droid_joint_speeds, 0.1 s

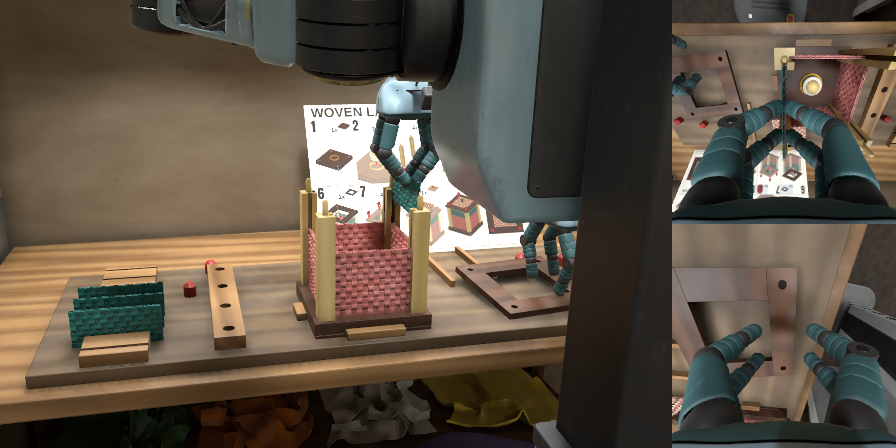R joints 102 34 -129 123 -101 58 79, 350 -114 69, 2 0 -100, -98 -19 -2, 46, tips 19 -31 131, 19 31 131, -19 31 131, -19 -31 131. L joints 98 41 -95 120 95 -87 -9, 386 103 216, 0 -1 -100, -5 100 -1, 0, tips 18 7 131, 19 -7 131, -19 -7 131, -19 8 131. Torso joints 732. Base. Camera -502 333 414, 95 -14 -28, -15 -99 0

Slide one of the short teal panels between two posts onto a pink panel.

[0.00, 0.00, 0.00, 0.00, 0.00, 0.00, 0.00, 0.59, 0.000, 0.000, 0.000, 0.000, 0.000, 0.000, 0.000, 0.000, 0.000, 0.000, 0.000, 0.000, -0.20, 0.03, -0.11, 0.00, -0.18, 0.19, -0.02, 1.00, 0.000, 0.000, 0.000, 0.000, 0.000, 0.000, 0.000, 0.000, 0.000, 0.000, 0.000, 0.000, 0.000, 0.000, 0.000, 0.00]
